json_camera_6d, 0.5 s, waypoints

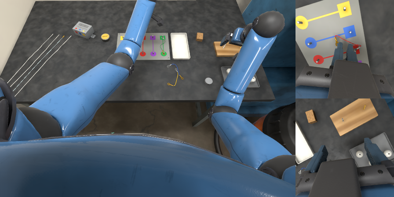R 391 -241 647, 16 -10 98, 95 28 -12, 94. L -53 -351 788, -25 28 93, 42 -83 37, 13. Camera 642, 0 -40 -92
{"right": {"position": [0.391, -0.241, 0.647], "rotation": [0.264, -0.954, -0.142, 0.952, 0.282, -0.122], "gripper": 0.094}, "left": {"position": [-0.053, -0.351, 0.788], "rotation": [-0.870, -0.484, -0.090, 0.423, -0.828, 0.367], "gripper": 0.013}}

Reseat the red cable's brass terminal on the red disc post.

{"right": {"position": [0.392, -0.241, 0.647], "rotation": [0.264, -0.954, -0.142, 0.952, 0.282, -0.122], "gripper": 0.094}, "left": {"position": [-0.081, -0.334, 0.779], "rotation": [-0.862, -0.143, -0.486, -0.074, -0.914, 0.400], "gripper": 0.013}}
